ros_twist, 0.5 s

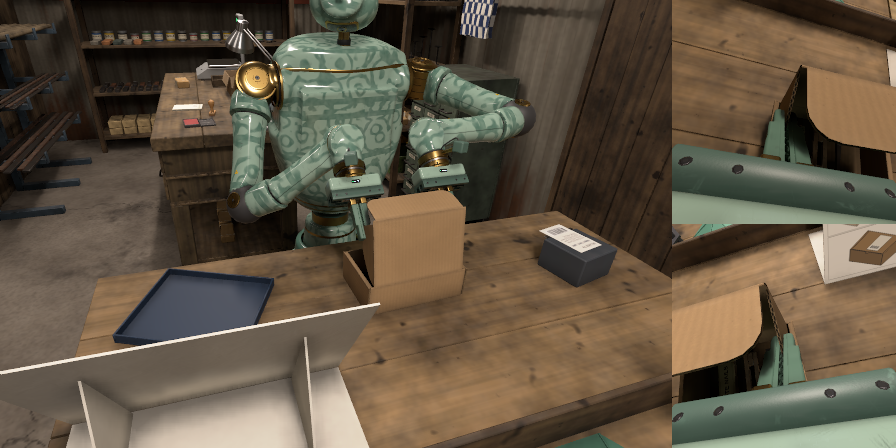R 534 -121 156, 72 -4 -69, -7 -100 -1, 2. L 542 83 158, 72 -3 -69, -3 -100 0, 2. Base. Camera 1202 -439 583, -82 31 -48, 35 94 2

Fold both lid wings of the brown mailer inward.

right_twist: {linear: {x: -0.052, y: 0.001, z: -0.060}, angular: {x: -0.04, y: -0.73, z: 0.00}}
right_gripper: {position: 0.000}
left_twist: {linear: {x: -0.052, y: 0.002, z: -0.057}, angular: {x: -0.04, y: -0.73, z: 0.01}}
left_gripper: {position: 0.000}
cmd_vel: {linear: {x: 0.000, y: 0.000}, angular: {z: 0.000}}
